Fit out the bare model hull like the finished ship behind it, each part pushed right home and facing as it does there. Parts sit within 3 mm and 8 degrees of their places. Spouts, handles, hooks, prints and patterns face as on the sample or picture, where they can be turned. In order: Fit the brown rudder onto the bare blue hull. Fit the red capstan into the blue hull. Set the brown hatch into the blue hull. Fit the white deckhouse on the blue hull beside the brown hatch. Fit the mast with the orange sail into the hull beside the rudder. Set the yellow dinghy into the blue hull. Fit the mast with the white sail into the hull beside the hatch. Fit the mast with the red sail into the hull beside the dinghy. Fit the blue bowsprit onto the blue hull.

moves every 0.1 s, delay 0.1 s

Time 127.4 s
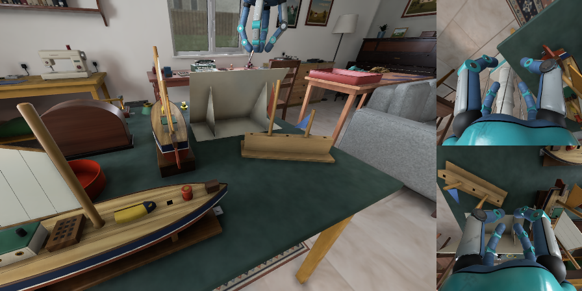C532 R528502357499600495410502543025t500481623i520500623m500519623r481500623e591459325 L401547242500600500446500584054t500533623i533500623m500466623r467500623e367471181 E472532

R529506526500518499500e510499496
R528506525500518499500
R525507523500517500500
R521511518500514500500
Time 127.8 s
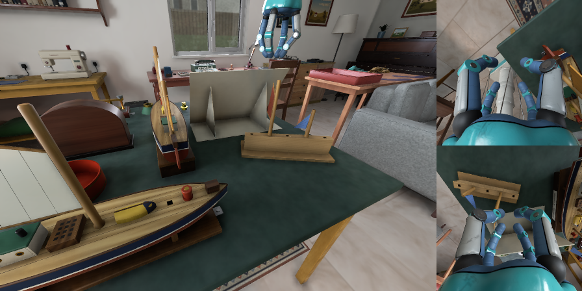C532 R541506368500600495426503567025t500481623i520500623m500519623r481500623e595460323 L401547242500600500446500584054t500533623i533500623m500466623r467500623e367472181 E472532

R516513513500510499500
R509513507500505499500
R504512502
R501507500
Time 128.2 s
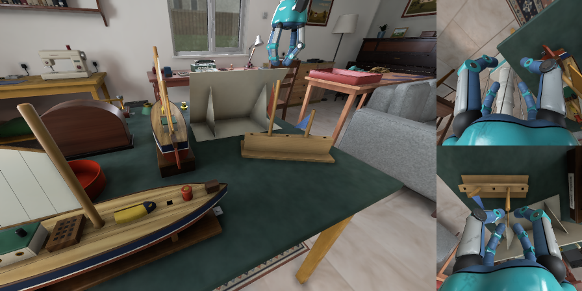C532 R548512375500600495437504578025t500481623i520500623m500519623r481500623e596462323 L401547242500600500446500584054t500533623i533500623m500466623r467500623e367472181 E472532

hold
hold
hold
R501506499
